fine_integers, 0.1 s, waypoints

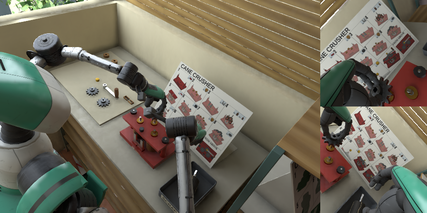R 429 -285 258, -1 0 -100, 98 18 -1, 44, tips 15 17 124, 23 76 126, 6 77 126, -10 40 66, -21 39 59. L 531 -78 197, 2 -2 -100, -89 46 -3, 18, tips 15 -30 124, 23 -63 125, 5 -63 125, -10 -43 56, -22 -42 51. Base. Camera 9 -489 846, 59 44 -68, 66 -74 9
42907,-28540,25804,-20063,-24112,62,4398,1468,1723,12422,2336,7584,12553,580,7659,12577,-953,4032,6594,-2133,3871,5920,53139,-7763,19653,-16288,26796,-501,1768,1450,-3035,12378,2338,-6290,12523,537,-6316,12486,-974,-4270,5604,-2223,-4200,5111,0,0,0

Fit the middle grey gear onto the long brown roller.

42892,-28535,25857,-20064,-24114,62,4534,1471,1549,12391,2334,7579,12555,577,7694,12564,-956,4041,6573,-2084,3891,5828,53117,-7837,19357,-16286,26793,-497,291,1625,-4915,11758,2224,-5346,12157,546,-5452,12144,-983,-4294,5652,-2184,-4155,5159,8,10,7
